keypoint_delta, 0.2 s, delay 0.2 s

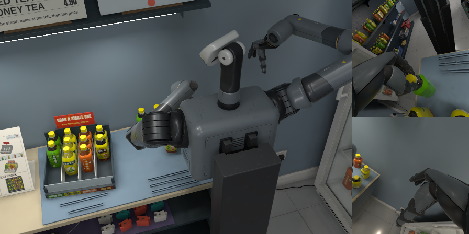R 315 979 1449, 0 100 0, -28 0 96, 96, tips 17 -13 122, 29 106 123, 6 107 125, -18 107 121. L 58 1314 1380, 0 100 0, -77 0 64, 19, tips 16 -28 123, 25 -63 125, 6 -64 124, -13 -40 60. Camera 1476, -2 66 75, 100 3 0

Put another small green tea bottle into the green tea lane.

R500500499500499500500499500t500500500 L448417489506501482493501518t502482495i499511497m500510496r500499497
